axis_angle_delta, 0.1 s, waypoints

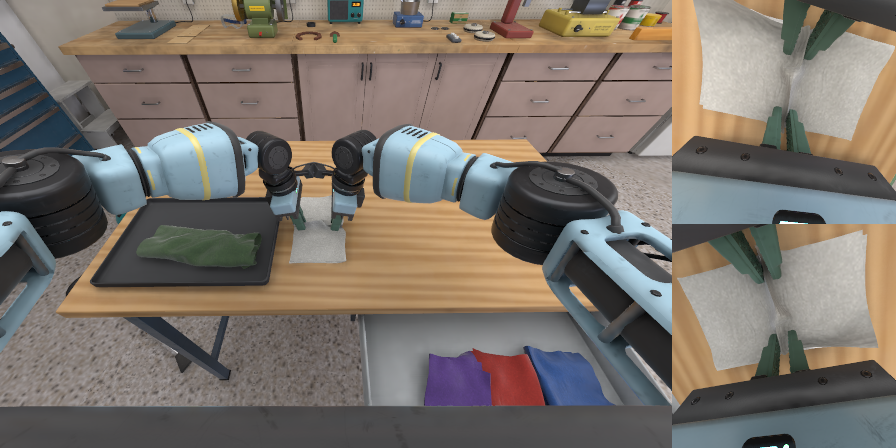R 597 1 876, 0 19 -98, 100 -1 0, 13. L 597 87 876, 1 -20 -98, -100 0 -1, 9. Base. Head 0 49. Camera 165 0 1361, 66 0 -75, 0 -100 0

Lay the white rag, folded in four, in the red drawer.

right position: 0.1 0.0 -0.6; rotation: 0.23 -0.07 0.97 0.2; gripper: 0.6
left position: 0.0 0.0 -0.6; rotation: 0.23 0.89 -0.39 0.6; gripper: 0.8
base: 0.0 0.1 0.0
